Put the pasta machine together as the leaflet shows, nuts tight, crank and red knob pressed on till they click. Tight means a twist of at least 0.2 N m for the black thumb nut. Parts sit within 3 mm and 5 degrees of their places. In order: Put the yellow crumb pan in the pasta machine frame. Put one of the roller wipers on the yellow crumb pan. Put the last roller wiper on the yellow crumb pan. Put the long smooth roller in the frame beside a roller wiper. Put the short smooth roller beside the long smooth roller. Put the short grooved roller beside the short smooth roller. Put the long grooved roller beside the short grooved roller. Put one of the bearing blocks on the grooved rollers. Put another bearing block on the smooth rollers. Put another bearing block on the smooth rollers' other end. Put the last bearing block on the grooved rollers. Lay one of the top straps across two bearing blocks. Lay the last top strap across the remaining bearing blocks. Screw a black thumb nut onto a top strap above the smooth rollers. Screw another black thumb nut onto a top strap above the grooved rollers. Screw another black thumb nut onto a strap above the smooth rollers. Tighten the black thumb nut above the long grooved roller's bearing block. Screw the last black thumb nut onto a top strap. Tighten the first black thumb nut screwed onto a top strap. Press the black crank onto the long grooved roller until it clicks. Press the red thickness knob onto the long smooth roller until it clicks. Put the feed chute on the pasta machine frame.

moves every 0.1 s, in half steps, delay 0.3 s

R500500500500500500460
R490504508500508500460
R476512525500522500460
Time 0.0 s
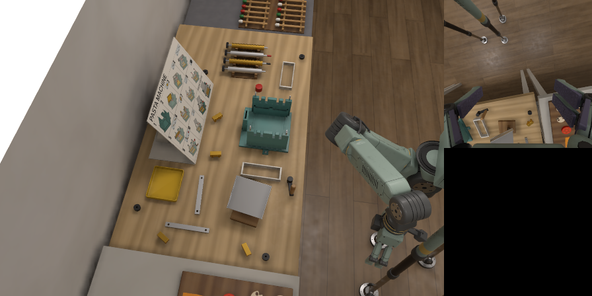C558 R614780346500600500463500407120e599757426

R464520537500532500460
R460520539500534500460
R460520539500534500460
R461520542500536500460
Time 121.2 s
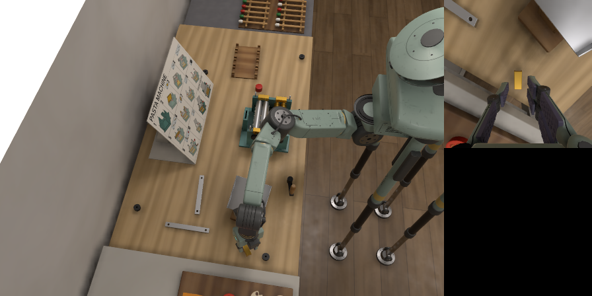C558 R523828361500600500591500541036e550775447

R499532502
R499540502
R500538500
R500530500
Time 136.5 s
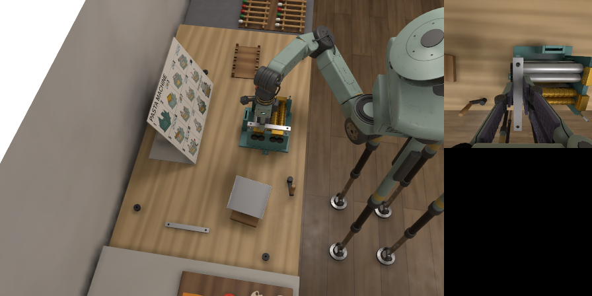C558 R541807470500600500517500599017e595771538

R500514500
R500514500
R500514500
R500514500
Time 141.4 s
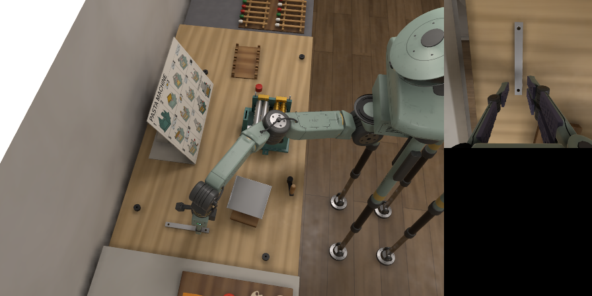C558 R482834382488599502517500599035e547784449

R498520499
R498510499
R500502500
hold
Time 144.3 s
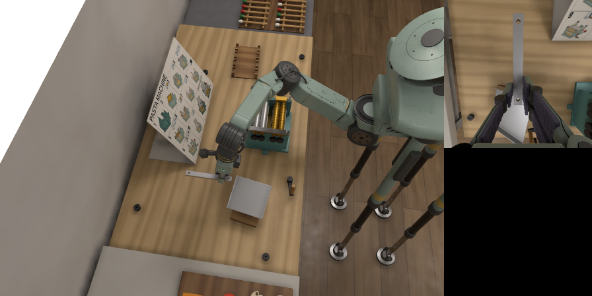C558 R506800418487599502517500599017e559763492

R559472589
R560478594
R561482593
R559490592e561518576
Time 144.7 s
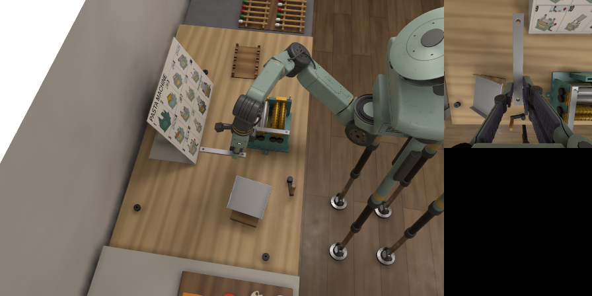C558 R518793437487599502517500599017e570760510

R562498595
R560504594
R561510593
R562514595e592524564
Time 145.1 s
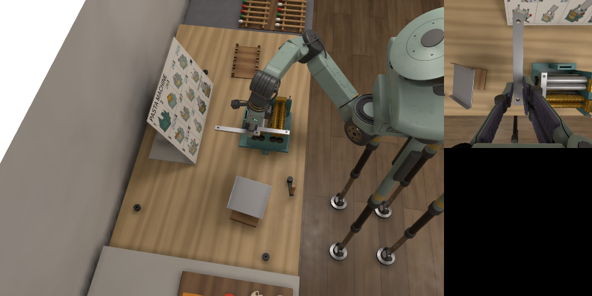C558 R531790457487599502517500599017e585763527

R560516594e605518558
R561518593e615514550
R559518592e622508538
R561518593e631504527
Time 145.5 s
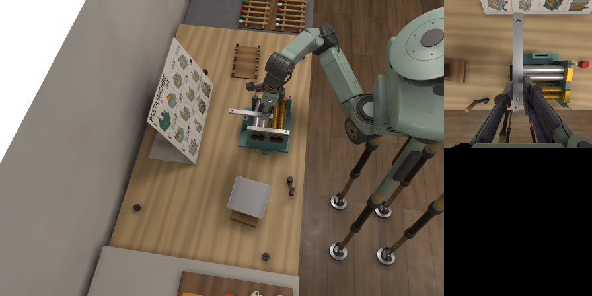C558 R545793477488599502517500599017e604768541

R559518592e620518521
R557522588e618518510
R552528580e612510500
R534538548e581502493
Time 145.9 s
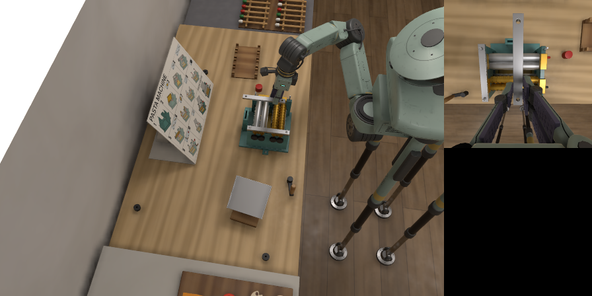C558 R558797497488599502517500599017e631771548

R515544521e544506496
R503532507e516508500
Re503504502
hold
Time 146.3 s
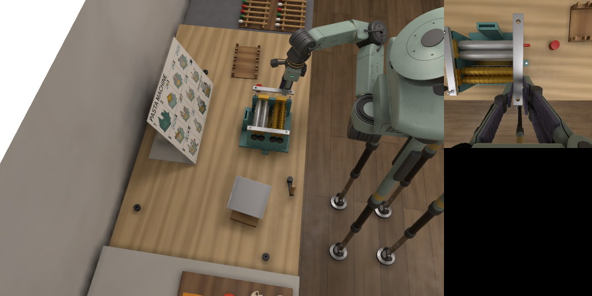C558 R565805509488599502517500599017e648773547

hold
hold
hold
hold
R500502500
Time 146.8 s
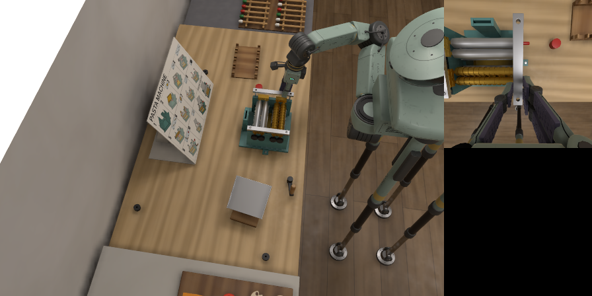C558 R565806509488599502517500599017e649773547

R498504499
R498508499
R500510500
R500514500
R500516500
R500516500
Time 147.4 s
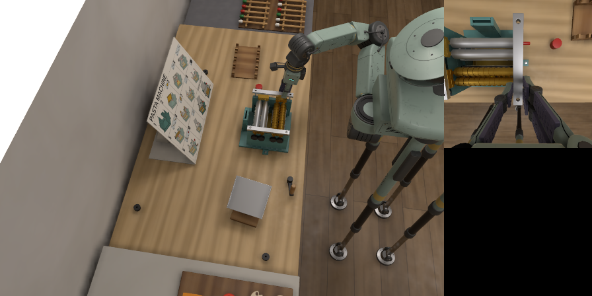C558 R565808509488599502517500599017e649774548

R502514501
R500510500
R500510500
hold
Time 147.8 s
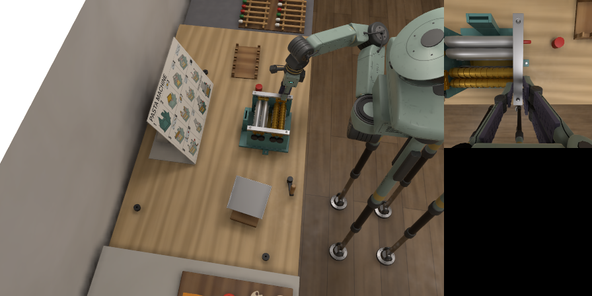C558 R565811509488599502517500599017e649776548

hold
hold
R500500500500500500512
hold
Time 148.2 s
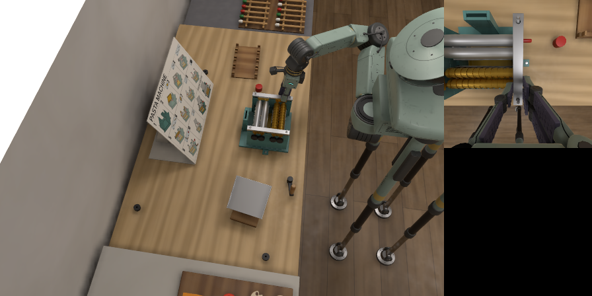C558 R565812509488599502517500599017e649776548

hold
hold
hold
hold
hold
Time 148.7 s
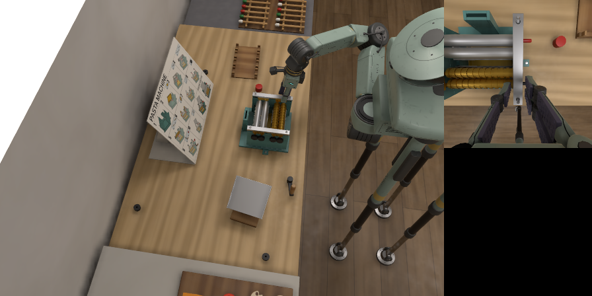C558 R565812509488599502517500599030e649776548

hold
R502476497500496500500
R503454488502490501513
R496456456503478499500
R488468423505464496500
R482476405505454496500
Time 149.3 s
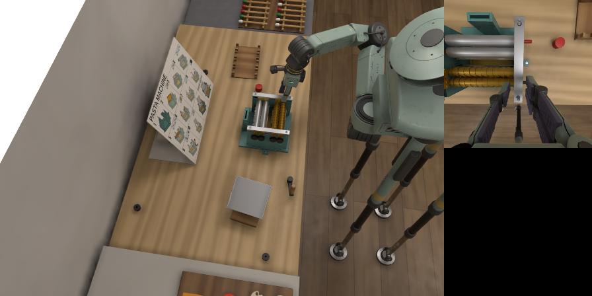C558 R566808508488599502514500599030e649774548

R482480398505450496500
R483484396505448496500
R483484396504450498500
R481484395502450497500
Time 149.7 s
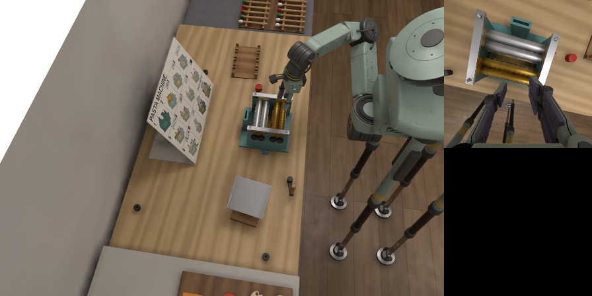C558 R562802489490599502482496598043e632767546

R483484396502450497500
R481484395502448497500e377498456
R481486395502450497500e375506451
R479492399502450497500
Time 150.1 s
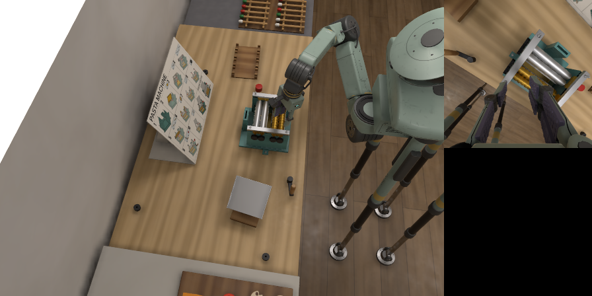C558 R559798466492600502447494585043e611759539

R481496395501450498500
R482502394501448498500e398506425
R483508396501450498500e394524420
R481516395501450498500e405522413
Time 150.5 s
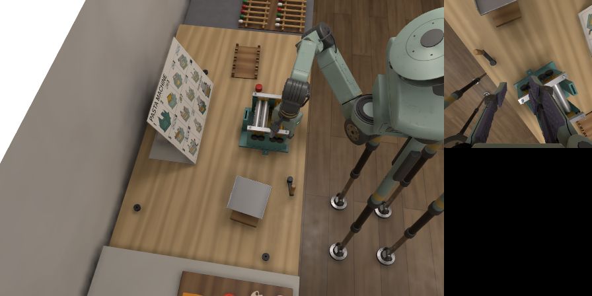C558 R555796444494600502419494558043e587758525

R481520395501450498500
R482524398501450498500
R482530398501450498500
R481536400501452498500
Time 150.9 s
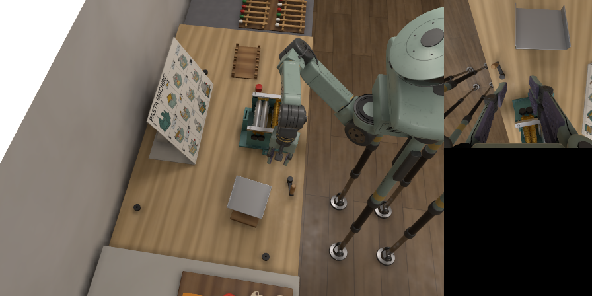C558 R551799421495600501403495525043e567762507

R481540403498452499500
R482542405498452499500
R482540405498454499500
R481540403499454497500
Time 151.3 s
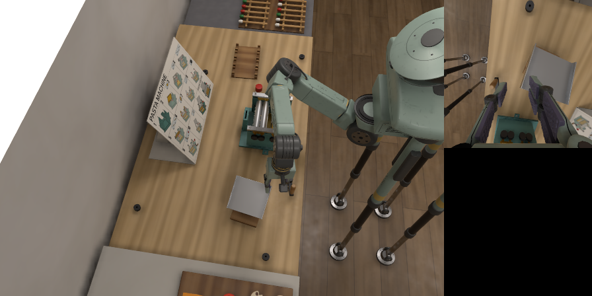C558 R547806399497600501401497488043e555766486

R480542404499454497500e484524411
R481542407498454499500e490522415
R481540407497454501500
R482542410497454501500
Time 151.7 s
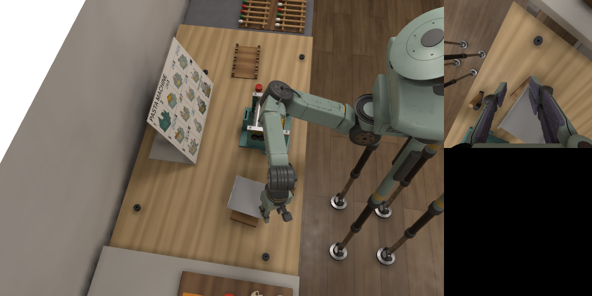C558 R543815378499600501411500454043e550772466

R482546417498458499500
R486550445498472499500
R492550474497486501500
R496532495
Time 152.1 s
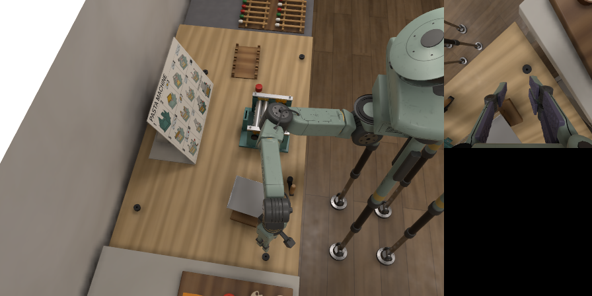C558 R540824359500600501431501427043e549778447

R497512501499498502500
hold
hold
hold
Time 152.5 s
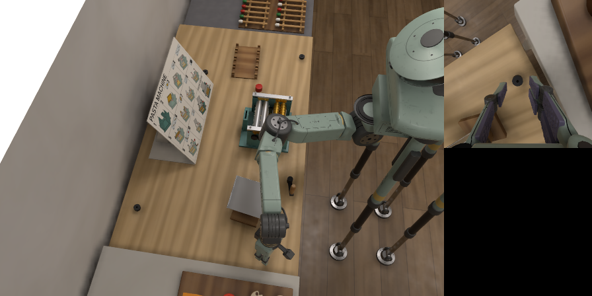C558 R539831356500600500436500423043e548782445

hold
R502516501
R502532501
R500538500
R500534500
R500528500
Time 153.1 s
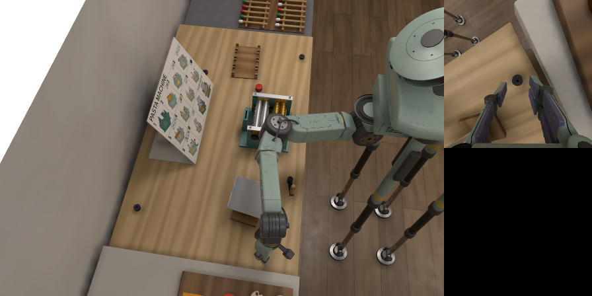C558 R539833356500600500437500423043e548784445

R500520500
R500510500
hold
hold
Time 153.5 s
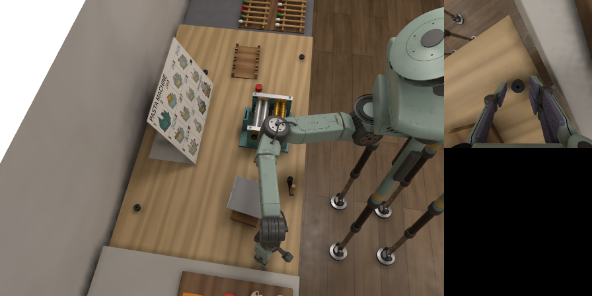C558 R539840356500600500436500423043e547787446

R500500500500500500460
R500500500500500500460
R500500500500500500460
R500498500500500500464
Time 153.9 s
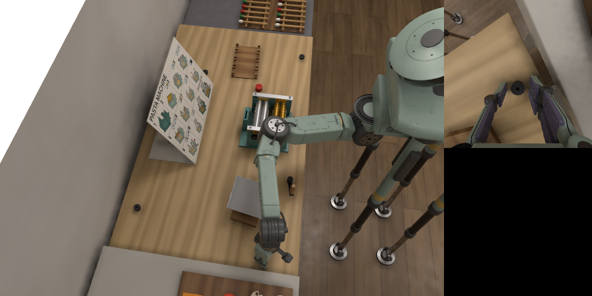C558 R539841356500600500436500423042e547787446

hold
R500500500
hold
hold
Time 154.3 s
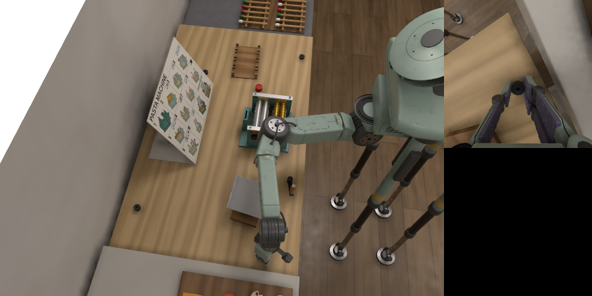C558 R539841356500600500436500423024e547787446

hold
hold
R499468502500496500500
R500436504500490500500
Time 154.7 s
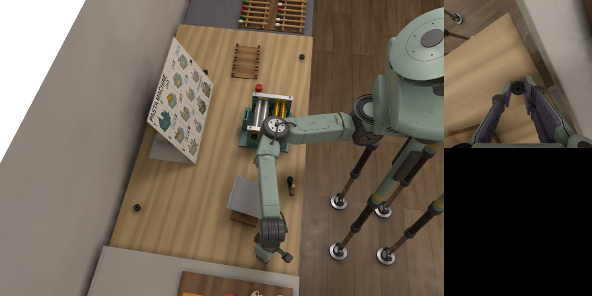C558 R539841356500600500436500423023e547787446

R499412513500484500500
R498402527500478500500
R496404546500474500500
R495414562501470498500
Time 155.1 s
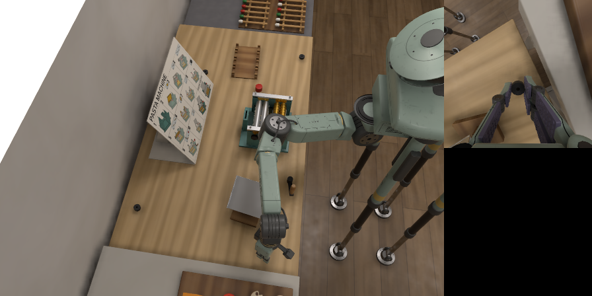C558 R539829357500600500442500418023e548781446

R494428580501468498500
R492448591503468499500
R490464602503468499500
R491474609501468498500
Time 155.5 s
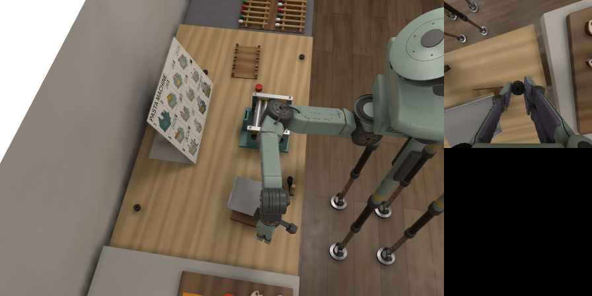C558 R538810370500600499461499408023e549773457

R490482610501470498500e512496600
R490486610501470498500e522486599
R492488610503470499500
R492488610502470501500e533494597
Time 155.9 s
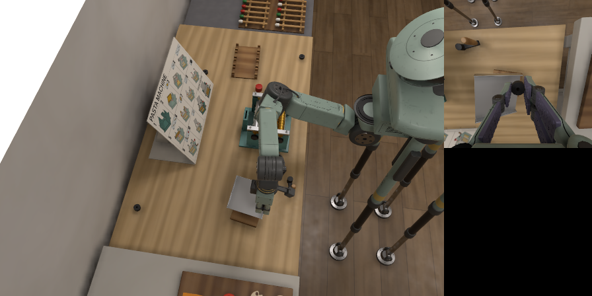C558 R536804393500600499483499401023e551772477

R490488610501470498500e541490595
R490486613501470498500e543496591
R490486610501470498500e550492584
R490488610503470499500e554494581
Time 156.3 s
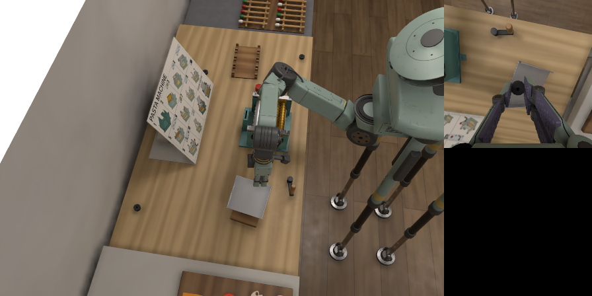C558 R534801416500600500506500400023e558770498

R491486611502470501500e561488576
R492486607500470500500e558498570
R490486606501470498500e557498560
R490488606501470498500e557498553
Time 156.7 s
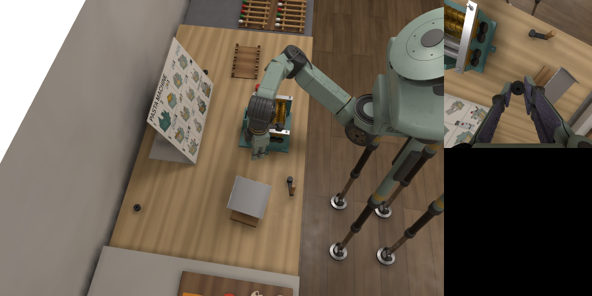C558 R532798440499600500528500404023e570769516

R490490606502472501500e550510549
R491498597502474501500e540520543
R494520564503482499500e533514531
R497538528501490498500e527502521
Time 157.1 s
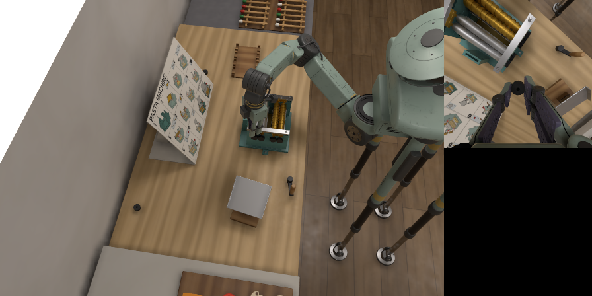C558 R530795463500600499549500413023e582770529

R499530506e515498509
hold
hold
R501500498
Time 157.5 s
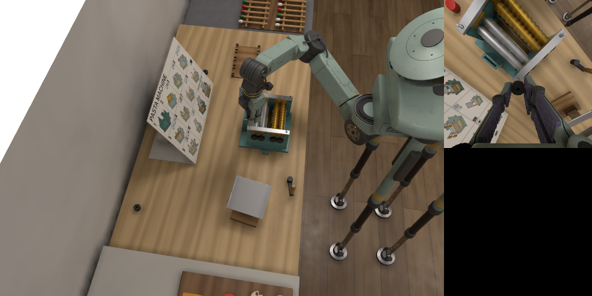C558 R530800472501600500556500417023e587772534

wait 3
R500502500
R501504498
R501508498
R500512500
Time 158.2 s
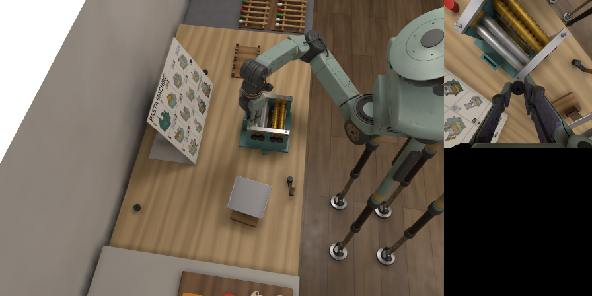C558 R530801472500600500556500417023e587772534

R500516500
R500520500
R500522500
R500520500
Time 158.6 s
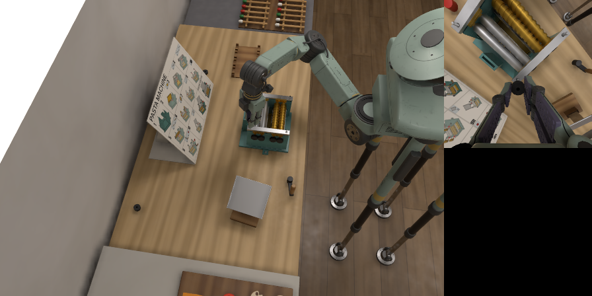C558 R530803472500600500556500417023e587773534

R500516500
R500512500
hold
hold
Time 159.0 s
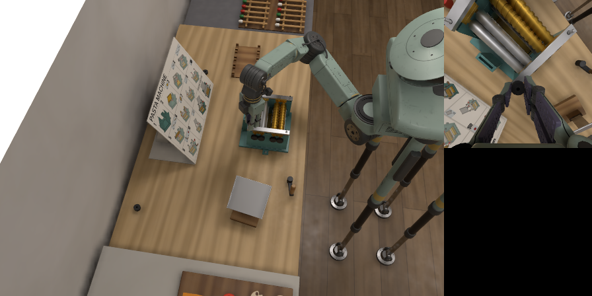C558 R530807472500600500556500417023e587775535

hold
R500504500
R500508500
R500508500
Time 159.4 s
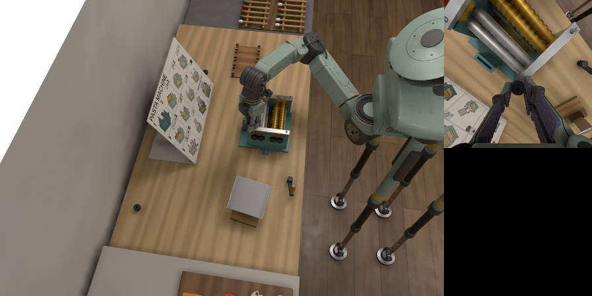C558 R530808472500600500556500417023e587776535

R500506500500508500500
R500504500500550500500
R500502500500594500500e523460497
R500502500500614500500
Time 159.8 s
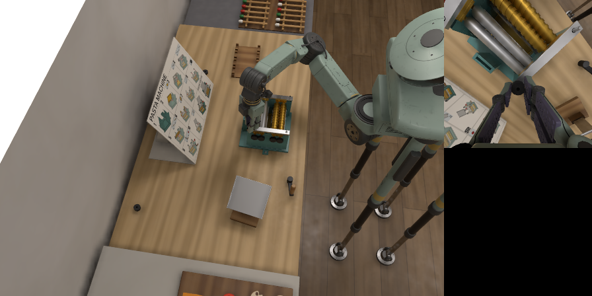C558 R530810472500600500554500416023e587776536

R500502500500622500500
R500502500500620500500e518470497
R500502500500620500500e510486499
R500502500500620500500e504496500
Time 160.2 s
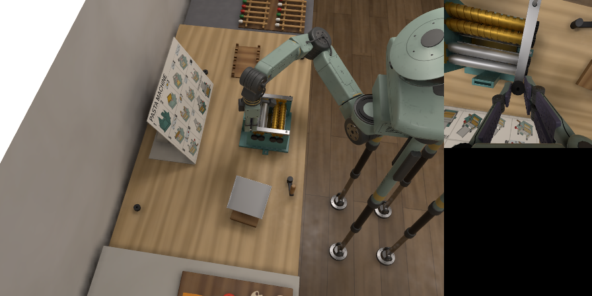C558 R530810472500600500480500402023e592767535

R500502500500622500500e498508503
R500502500500622500500e502500501
R500502500500618500500e503496499
R500502500500620500500e499504502
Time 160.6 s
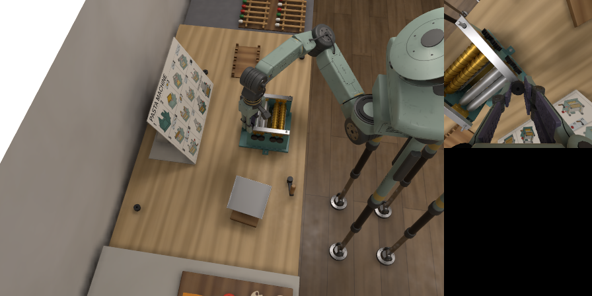C558 R530810472500600500411500455023e593766535

R500502500500618500500e502498501
R500502500500622500500e500500500
R500502500502622501500e497506501
R500502500500620500500e498502499
